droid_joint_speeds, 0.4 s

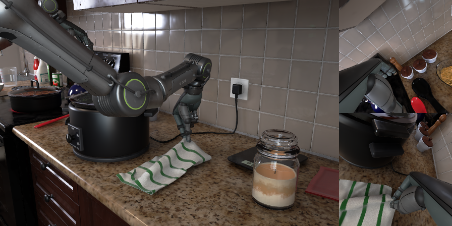R joints 47 6 58 24 -94 -60, 733 -180 58, -10 -35 -93, 28 89 -36, 0, tips 18 47 149, 20 63 150, 8 54 75, -12 51 67, -26 50 61. L joints 34 52 99 48 -91 16, 689 496 307, 0 0 -100, -100 0 0, 114, tips 18 13 147, 25 -124 148, 5 -124 149, -15 -125 145, -33 -123 122. Torso joints 928. Camera 37 -846 403, 66 71 -26, 73 -68 0

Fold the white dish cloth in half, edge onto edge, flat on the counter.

[0.03, -0.01, -0.05, 0.00, -0.01, -0.10, 1.00, 0.000, 0.000, 0.000, 0.000, 0.000, 0.000, 0.000, 0.000, 0.000, 0.000, 0.000, 0.000, 0.000, 0.000, 0.000, 0.00, 0.00, 0.00, 0.00, 0.00, 0.00, 0.00, 0.000, 0.000, 0.000, 0.000, 0.000, 0.000, 0.000, 0.000, 0.000, 0.000, 0.000, 0.000, 0.000, 0.000, 0.000, 0.000]
